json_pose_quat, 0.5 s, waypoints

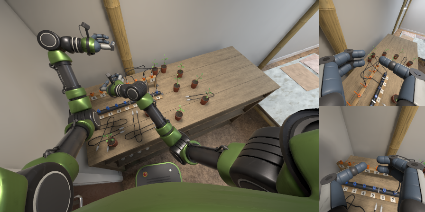R 597 202 1208, 86 40 -31, 46 -88 13, 20, tips 0 -19 129, 12 18 130, -12 18 131. L 720 158 1346, 67 -67 -31, -70 -71 0, 27, tips 0 23 129, 12 -22 130, -12 -21 131. Base. Camera 100 -1 1708, 50 -7 -86, -13 -99 1
{"right": {"position": [0.597, 0.202, 1.208], "rotation": [0.089, -0.777, -0.229, -0.580], "gripper": 0.020, "thumb": [0.000, -0.019, 0.129], "index": [0.012, 0.018, 0.130], "middle": [-0.012, 0.018, 0.131]}, "left": {"position": [0.720, 0.158, 1.346], "rotation": [0.225, 0.747, -0.308, 0.544], "gripper": 0.027, "thumb": [0.000, 0.023, 0.129], "index": [0.012, -0.022, 0.130], "middle": [-0.012, -0.021, 0.131]}, "base": [0.000, 0.000, 0.000]}

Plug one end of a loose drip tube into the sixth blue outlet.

{"right": {"position": [0.598, 0.197, 1.208], "rotation": [0.091, -0.777, -0.228, -0.580], "thumb": [0.000, -0.019, 0.130], "index": [0.012, 0.018, 0.131]}, "left": {"position": [0.722, 0.152, 1.346], "rotation": [0.224, 0.748, -0.308, 0.544], "gripper": 0.028, "thumb": [0.000, 0.024, 0.129], "index": [0.012, -0.022, 0.131], "middle": [-0.012, -0.022, 0.131]}, "base": [-0.005, 0.019, 0.000]}
